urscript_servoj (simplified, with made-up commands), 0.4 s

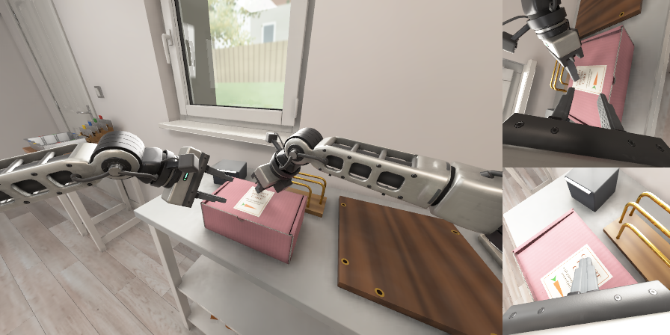R joints 94 2 -87 73 -95 57 15, 526 161 964, 32 53 -79, 86 -52 0, 0. L joints 71 87 -58 136 -95 47 -54, 419 218 1014, 65 -48 -59, -64 7 -77, 42. Torso joints 331. Base. Head 21 26. Camera 126 33 1236, 84 33 -44, 36 -93 0
right: servoj([1.6472, 0.0385, -1.5266, 1.2747, -1.6638, 0.9922, 0.2552])
right: rq_move(255)
left: servoj([1.2373, 1.5254, -1.0042, 2.3720, -1.6541, 0.8254, -0.9426])
left: rq_move(159)
set_torso([0.331])
set_base([0.000, 0.000, 0.0000])
set_head([0.3706, 0.4515])

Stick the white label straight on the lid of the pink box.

right: servoj([1.6515, 0.0645, -1.5545, 1.4178, -1.7310, 0.9819, 0.3983])
left: servoj([1.2609, 1.7293, -0.9683, 2.2313, -1.2412, 0.8338, -1.3664])
left: rq_move(94)
set_head([0.3692, 0.4516])
